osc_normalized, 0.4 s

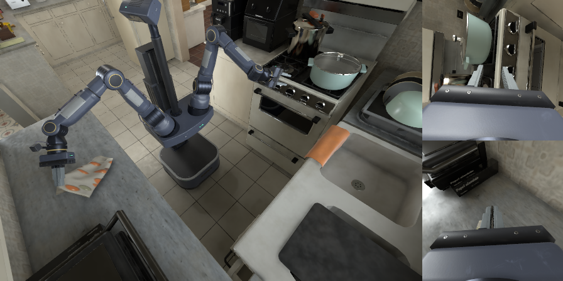R 234 -727 1001, 65 -49 -58, -61 -79 -1, 5. L 514 478 1004, 47 80 -38, 0 -43 -90, 42. Camera 938 -495 1665, -49 40 -77, 69 72 -6

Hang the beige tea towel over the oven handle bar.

[-0.016, 0.264, 0.437, -0.025, -0.033, 0.092, 0.89, -0.001, 0.002, 0.001, 0.000, 0.000, 0.000, 0.23]
